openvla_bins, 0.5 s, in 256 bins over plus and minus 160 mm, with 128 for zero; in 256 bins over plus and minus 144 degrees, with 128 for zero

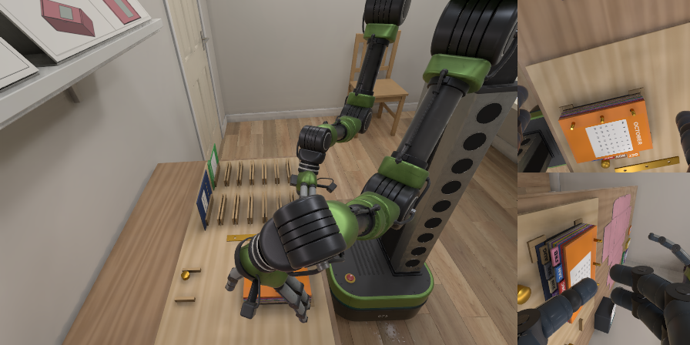R 117 127 688, -17 83 -53, 8 -52 -85, 11, tips 0 -15 145, 12 14 146, -12 13 146. L 13 235 492, 7 77 63, -94 -16 31, 126, tips 0 75 145, 12 -74 147, -12 -74 147. Base. Camera 1452, -7 -78 -62

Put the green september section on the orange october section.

79 61 172 138 106 126 22 128 128 128 128 128 128 128 128 128 128 128 128 128 128 128 255 128 128 128 128 128 128 128 128 128 128 128 128
